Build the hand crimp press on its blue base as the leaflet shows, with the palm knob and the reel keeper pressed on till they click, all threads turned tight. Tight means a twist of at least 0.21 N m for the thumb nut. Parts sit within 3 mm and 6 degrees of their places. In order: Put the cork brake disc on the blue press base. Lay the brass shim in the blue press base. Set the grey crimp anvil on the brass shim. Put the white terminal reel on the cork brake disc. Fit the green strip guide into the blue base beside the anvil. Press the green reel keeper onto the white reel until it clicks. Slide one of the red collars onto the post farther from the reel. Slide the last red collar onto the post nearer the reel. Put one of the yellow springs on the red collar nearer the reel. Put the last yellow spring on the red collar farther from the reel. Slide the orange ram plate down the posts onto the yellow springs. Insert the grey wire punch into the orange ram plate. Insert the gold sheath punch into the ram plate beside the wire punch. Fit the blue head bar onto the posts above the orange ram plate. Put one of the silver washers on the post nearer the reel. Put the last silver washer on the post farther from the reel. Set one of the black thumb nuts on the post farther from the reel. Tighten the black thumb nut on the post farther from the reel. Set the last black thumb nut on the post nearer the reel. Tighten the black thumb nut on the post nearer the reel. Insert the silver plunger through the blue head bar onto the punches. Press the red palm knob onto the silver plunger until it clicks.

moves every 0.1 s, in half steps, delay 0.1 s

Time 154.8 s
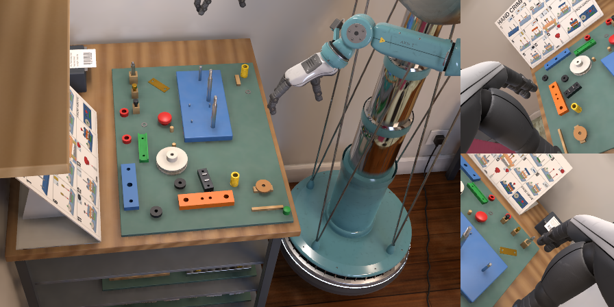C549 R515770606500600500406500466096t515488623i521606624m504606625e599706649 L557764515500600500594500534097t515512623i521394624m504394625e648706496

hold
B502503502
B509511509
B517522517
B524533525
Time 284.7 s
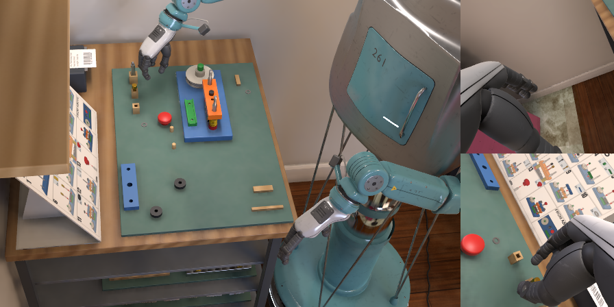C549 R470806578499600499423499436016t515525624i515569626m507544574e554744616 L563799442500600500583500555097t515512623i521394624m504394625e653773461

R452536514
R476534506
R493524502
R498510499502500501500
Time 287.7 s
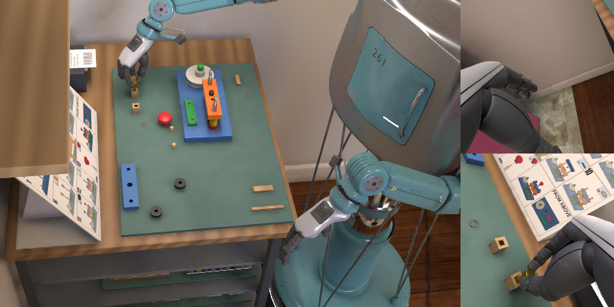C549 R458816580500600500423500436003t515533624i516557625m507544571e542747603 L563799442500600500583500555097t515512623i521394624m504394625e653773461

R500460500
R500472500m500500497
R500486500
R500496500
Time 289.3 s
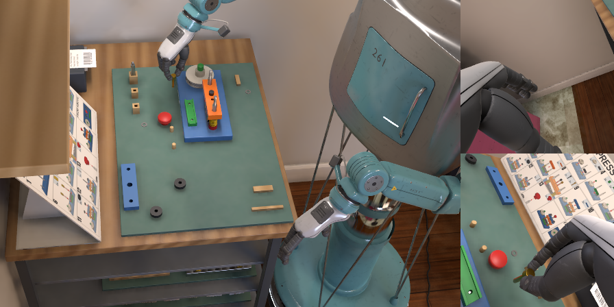C549 R487799568500600501423500436004t515533624i516557625m507545563e563742623 L563799442500600500583500555097t515512623i521394624m504394625e653773461

R595478462500500497500
R588478464
R575486470
R548506480
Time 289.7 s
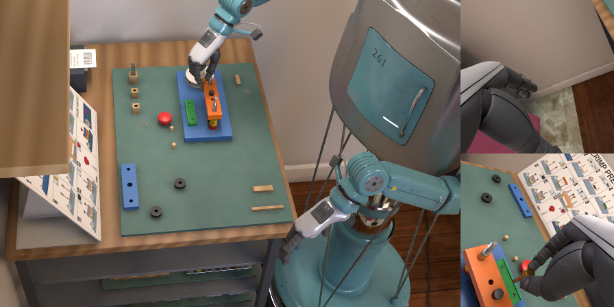C549 R506794561501600500423501437004t515533624i516557625m507545563e576744625 L563799442500600500583500555097t515512623i521394624m504394625e653773461

R523526491
R505522497
R501510498
Rt502508498
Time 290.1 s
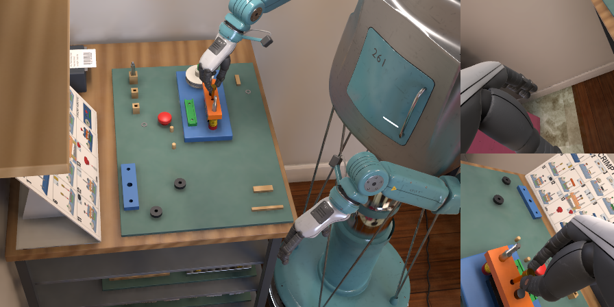C549 R511797559501600501423501436004t515533624i516557625m507545563e581746624 L563799442500600500583500555097t515512623i521394624m504394625e653773461

R500500500
hold
hold
R499502502
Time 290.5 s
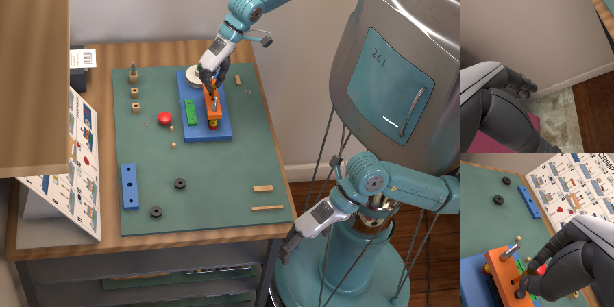C549 R511797559501600500423501436003t516533624i516557625m507545563e581746624 L563799442500600500583500555097t515512623i521394624m504394625e653773461

R499506502
R500510500
R500520500
R500532500
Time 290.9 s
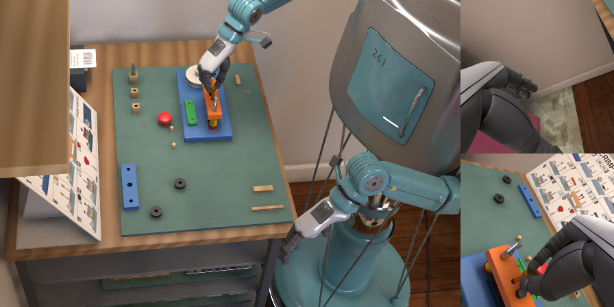C549 R511800559501600500423501436003t516533624i516557625m507545563e581747624 L563799442500600500583500555097t515512623i521394624m504394625e653773461

R499536502
R500532500
R502522501
R502510501
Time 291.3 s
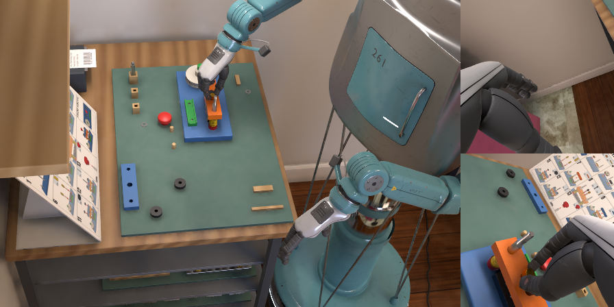C549 R511806560501600500423501436003t516533624i516557625m507545563e582748623 L563799442500600500583500555097t515512623i521394624m504394625e653773461

hold
hold
Rt500504499i500497499
Rt500501500i500499500
Rt500499500i500501500
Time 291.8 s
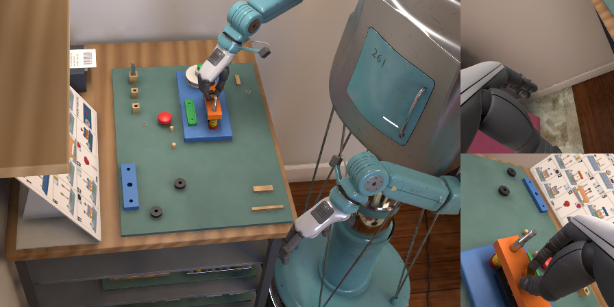C549 R511807560501600500423501436004t516533624i516557626m507545563e582749622 L563799442500600500583500555097t515512623i521394624m504394625e653773461

Rt500498500i500502500
Rt500498500i500502500
Rt500497500i499503500
Rt500495500i499508500m500499504
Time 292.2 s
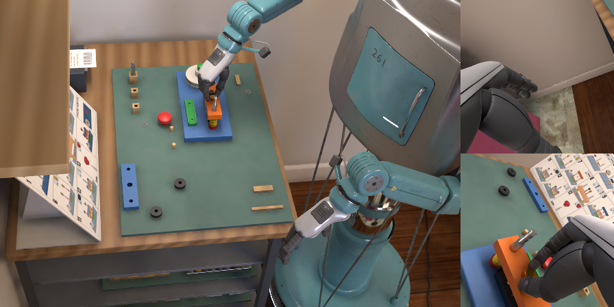C549 R511807560501600500423501436007t516530625i516559626m507545563e582749622 L563799442500600500583500555097t515512623i521394624m504394625e653773461

Rt500497500
Rt500499500i500505500m499499508
Rm499500505
R500488500
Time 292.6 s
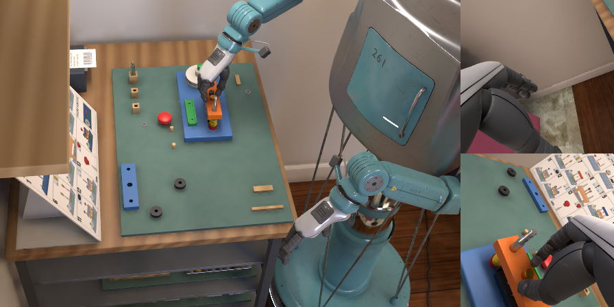C549 R511807560501600500423501436013t516527625i515566626m506544569e582749622 L563799442500600500583500555097t515512623i521394624m504394625e653773461

R500464500m500500502
R500460500m500500502
R500478500m500500502
Rm500500502
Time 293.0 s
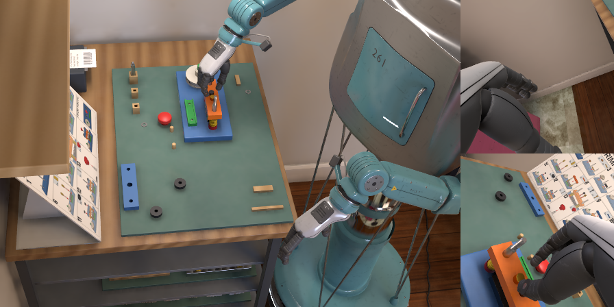C549 R511801560501600500423501436013t516527625i515566626m506544571e582747624 L563799442500600500583500555097t515512623i521394624m504394625e653773461

Rm500500502
Rm500500502
hold
Rt499496501i500505501m500500505
Rt499484502i500516502m499504521
Rt499471501i502529501m498525543
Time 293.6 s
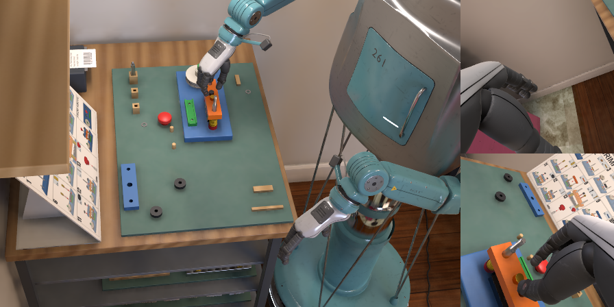C549 R511801560501600500423501436019t515523626i515572627m506543580e582747624 L563799442500600500583500555097t515512623i521394624m504394625e653773461

Rt500467498i506532498m499548546
Rt501474496i508524496m500558530
Rm502537511
Rm502522500
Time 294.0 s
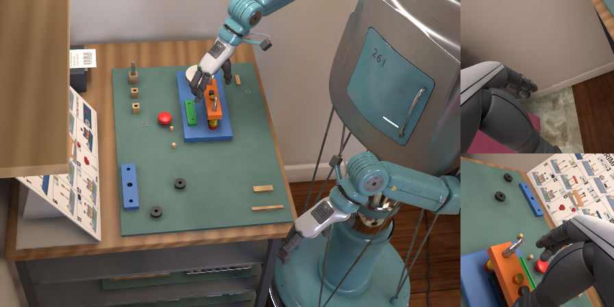C549 R511801560501600500423501436090t515492624i522602626m505593626e582747624 L563799442500600500583500555097t515512623i521394624m504394625e653773461

hold
hold
R500474500t500509502i501499500m500496500
R497448497t500515502i501494500m500489501
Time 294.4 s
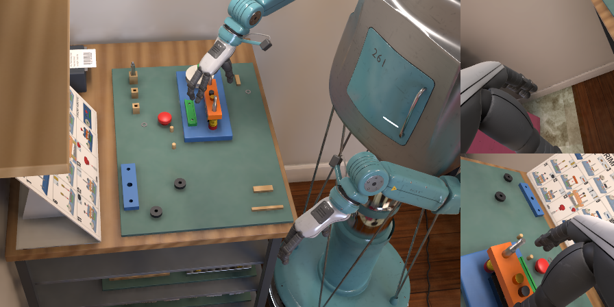C549 R511800560501600500423501436096t515488623i523601626m506606625e582747624 L563799442500600500583500555097t515512623i521394624m504394625e653773461

R487432484500504500500t500517501i501492499m500487500
R473436467500508500500t500512500i500494499m500488500
R454470443500514500500t499510500i500493499m500489500
R441510427500518500500i500489500m500489500
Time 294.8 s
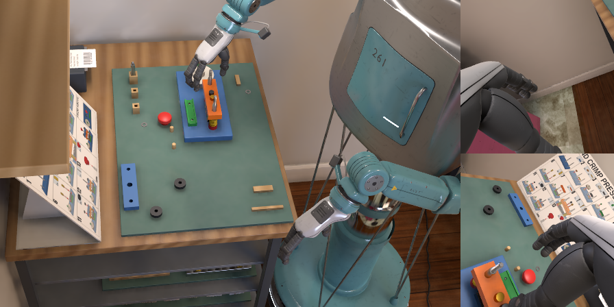C549 R507787555501600500420501439071t516506624i524593626m506591625e576746624 L563799442500600500583500555097t515512623i521394624m504394625e653773461

R432530419500522503500t500505500i500499500m500499500
R433534418500522503500t501509500i500499500m500499500
R435534416497520503500t500501500i500497500m500497500
R435534416497520503500i500498500m500497500
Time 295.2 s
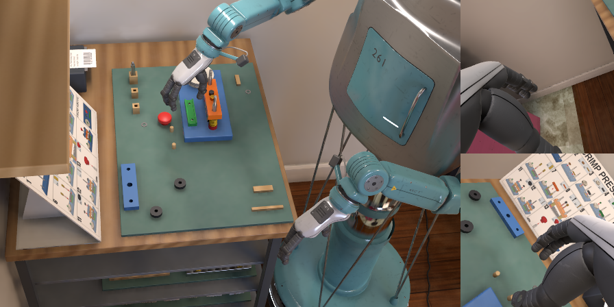C549 R492794536500600500411500454057t515515625i524587626m506585625e559758602 L563799442500600500583500555097t515512623i521394624m504394625e653773461

R435536416500520503500t500503500i500495500m500495500
R433536415500522503500t500499500m500499500
R433534415499522504500t500502500i500499500m500499500
R435536416497520503500t500497500i500499500
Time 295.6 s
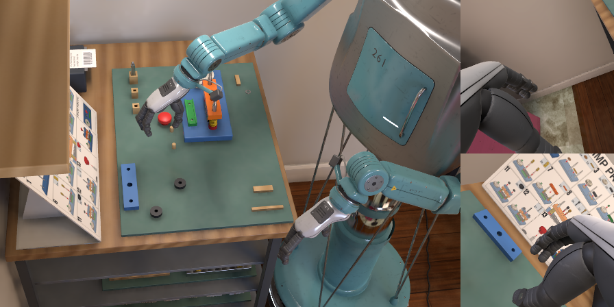C549 R479800520499600500406499467053t515514625i524583626m506582625e552763585 L563799442500600500583500555097t515512623i521394624m504394625e653773461

R436538417497520503500
R438542421499520504500
R452558436500516503500
R469576456499510502500e476474438
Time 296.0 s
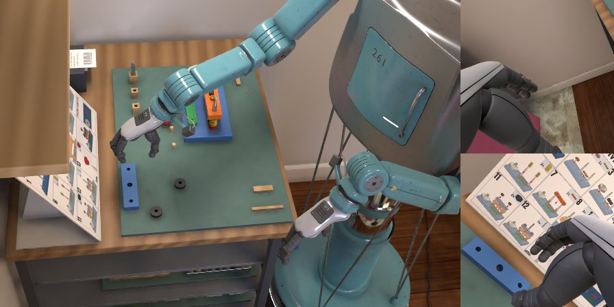C549 R466808504497600500402497480055t515512625i524582626m506582625e545760562 L563799442500600500583500555097t515512623i521394624m504394625e653773461

R488578480e484482466
R498562496e496490481
R503538500499500502500e501498490
hold
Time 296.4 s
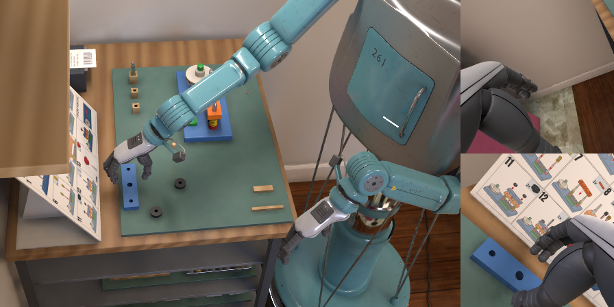C549 R463822500497600500401497483055t515512625i524582626m506582625e541756551 L563799442500600500583500555097t515512623i521394624m504394625e653773461

hold
hold
hold
hold
R494512498t500505500i500495500m500495500
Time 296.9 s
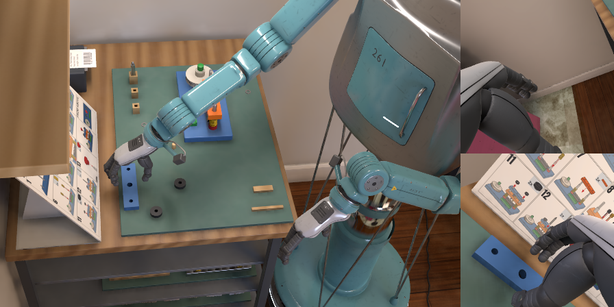C549 R463823500497600499401497484055t515512625i524582626m506582625e541756552 L563799442500600500583500555097t515512623i521394624m504394625e653773461

R491522495
R494526495i500495500m500495500
R500524497t500504500i500495500m500495500
R502516501t500504500i500494500m500495500
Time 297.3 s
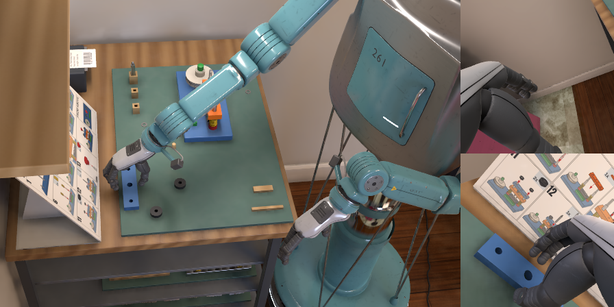C549 R462828499497600500401497483045t515517625i524577626m506576625e540754547 L563799442500600500583500555097t515512623i521394624m504394625e653773461

R500506500t500504500i500494500m500495500
Rt500505500i500494500m500495500
Rt500506500i500494500m500495500
Ri500494500m500495500
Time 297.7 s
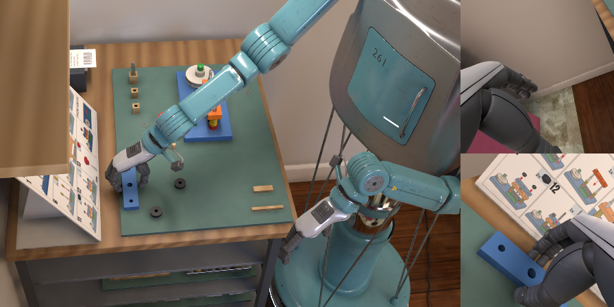C549 R462828499497600499401497483038t515518625i524570626m506571625e540753547 L563799442500600500583500555097t515512623i521394624m504394625e653773461

Rt500507500i500499500m500495500
Rt500504499m500499499
Rt501512497i499494498m500496498
Rt501520495i499489497m500492497
R500490500t502527493i498486496m499489496
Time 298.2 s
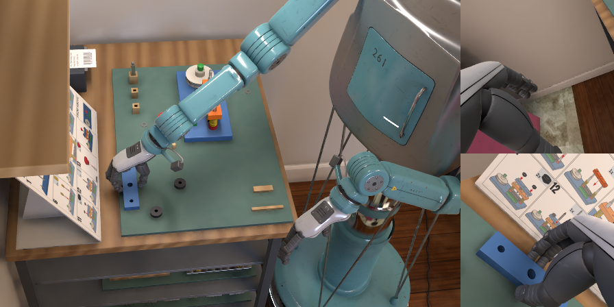C549 R462828499497600499401497483032t515520625i524568625m506568625e540753547 L563799442500600500583500555097t515512623i521394624m504394625e653773461

R500464500
R502434504m499489496
R510412513
R525414532
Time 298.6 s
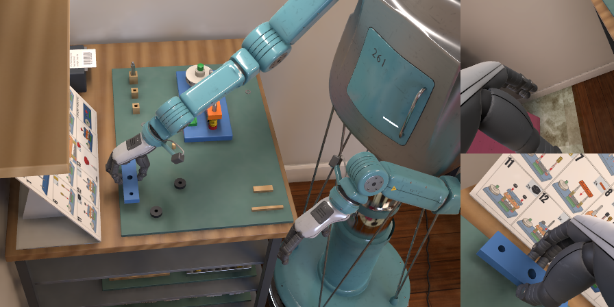C549 R462819500497600499401497484030t515522624i523567625m506567625e541756551 L563799442500600500583500555097t515512623i521394624m504394625e653773461

R543434557500502500500
R559454576
R564464583
R565468584
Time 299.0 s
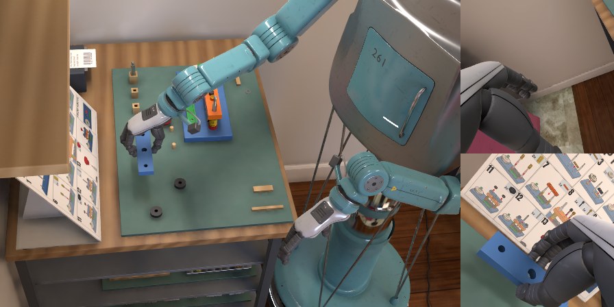C549 R472806512496600499401496484030t515522625i523567625m506567625e547762567 L563799442500600500584500555097t515512623i521394624m504394625e653773461

R565470584e542506596
R565470584e541496595
R564470585501502498500
R564468585
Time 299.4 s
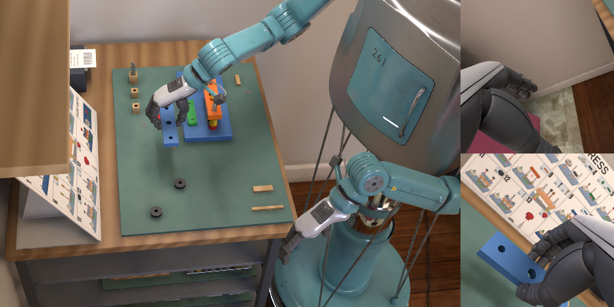C549 R486799529496600499401496484030t515522625i523567625m506567625e557764587 L563799442500600500584500555097t515512623i521394624m504394625e653773461

R565468584
R565470584
R564470585
R562470581500502497500
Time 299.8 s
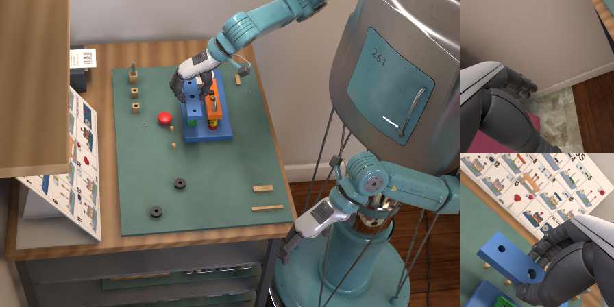C549 R499793547496600499401496485030t515522625i523567625m506567625e568760606 L563799442500600500583500555097t515512623i521394624m504394625e653773461

R559472576
R545488559
R526514535
R508524515
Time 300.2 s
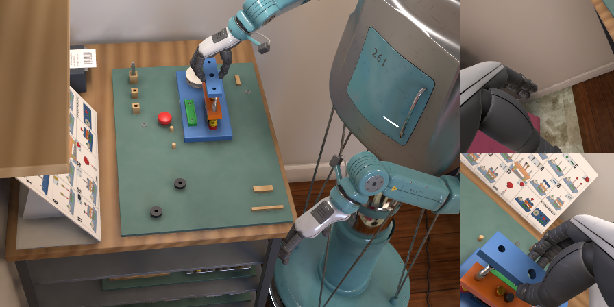C549 R510789561497600499401497486030t515522625i523567625m506567625e582751620 L563799442500600500583500555097t515512623i521394624m504394625e653773461

R502516504
hold
hold
hold
R502502501
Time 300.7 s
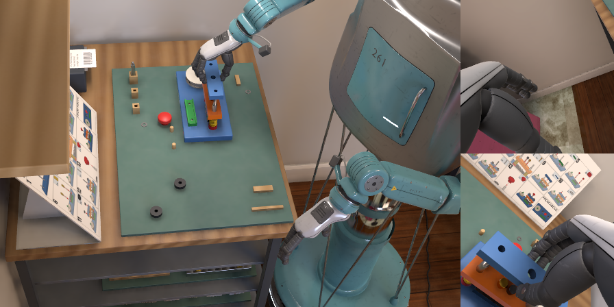C549 R510792562497600499401497486030t515522625i523567625m506567625e585751620 L563799442500600500583500555097t515512623i521394624m504394625e653773461

R502504501
R502508501
R500512500
R500524500
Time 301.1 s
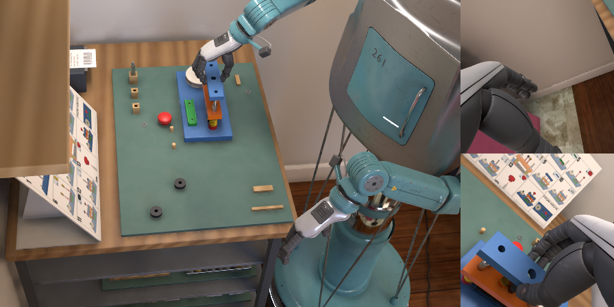C549 R511794562497600499401497486030t515522625i523567625m506567625e586751620 L563799442500600500583500555097t515512623i521394624m504394625e653773461

R500532500e505504497
R501532498e505504497
R501526498
R500514500
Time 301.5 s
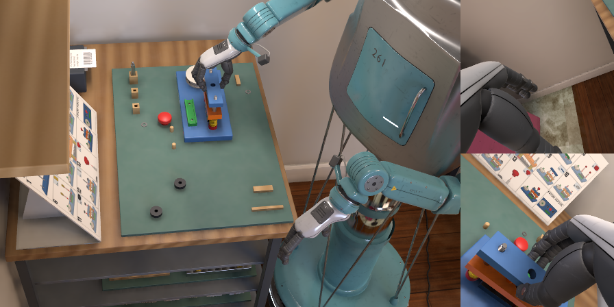C549 R511801562497600499401497486030t515522625i523567625m506567625e587752619 L563799442500600500583500555097t515512623i521394624m504394625e653773461

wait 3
R500500500t501513497i499493498m500494498
Rt500501500i500499500m500499500
Rt500499500i500501500m500501500
Rt500499500i500502500m500502500
Rt500499500i500502500m500502500
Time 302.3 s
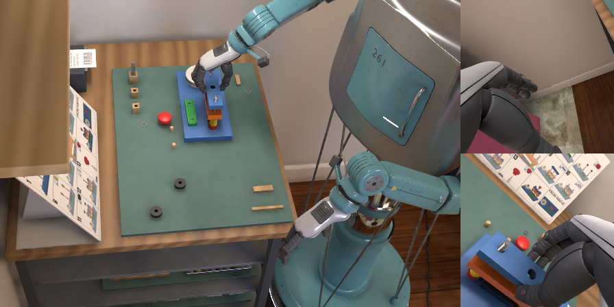C549 R511801562497600499401497486034t515519625i524569626m506569625e587752619 L563799442500600500583500555097t515512623i521394624m504394625e653773461

Rt500498500i500503500m500503500
Rt500493500i500509500m500508500
Rt500495500i500508500
Rt500498500
hold
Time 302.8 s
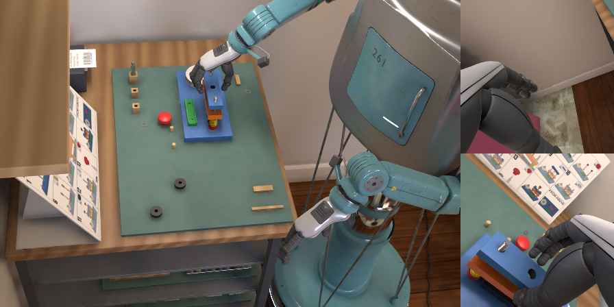C549 R511801562497600499401497486047t515514625i524577626m506576625e587752619 L563799442500600500583500555097t515512623i521394624m504394625e653773461

hold
hold
R500488500
R500466500
R500462500
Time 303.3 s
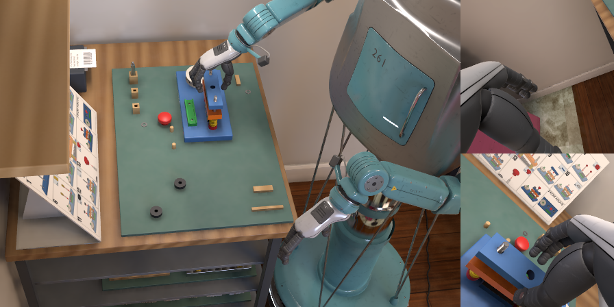C549 R511799562497600499401497486047t515515625i524578626m506577625e587752619 L563799442500600500583500555097t515512623i521394624m504394625e653773461

R501478498
hold
R500500500
hold
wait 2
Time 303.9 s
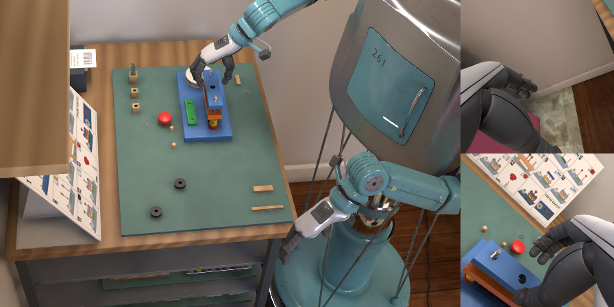C549 R511795562497600499401497486047t515515625i524578626m506577625e586751620 L563799442500600500583500555097t515512623i521394624m504394625e653773461

Ri500501500
Rt500494501i498508502m500491497
Rt500484501i495518501m499475480
Rt501476499i494521499m500467460
Rt501478497i494519496m500477459
Ri496512497m501490472
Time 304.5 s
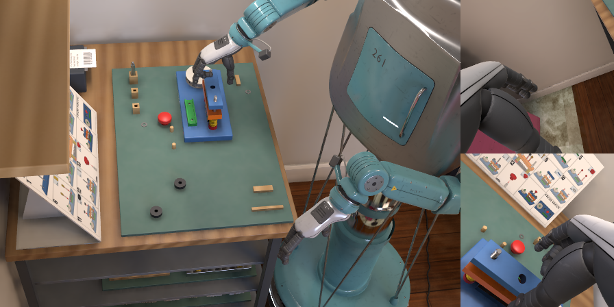C549 R511795562497600499401497486060t515497625i519597626m505548597e586751620 L563799442500600500583500555097t515512623i521394624m504394625e653773461

Rm501498486
Rm500499493
hold
R496490499t500511502i500495502m500500498
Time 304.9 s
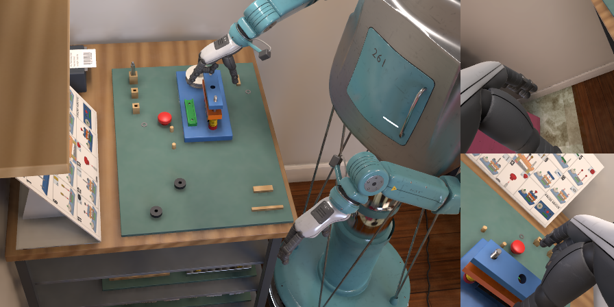C549 R511795562497600499401497486072t515488623i516606624m506543576e586751620 L563799442500600500583500555097t515512623i521394624m504394625e653773461

R487472497500504500500t500516502i500489502
R463470495500512500500t500516498i500489502
R429488487501524498500t499512493i499488499
R405504482501532498500t500511487i500490493
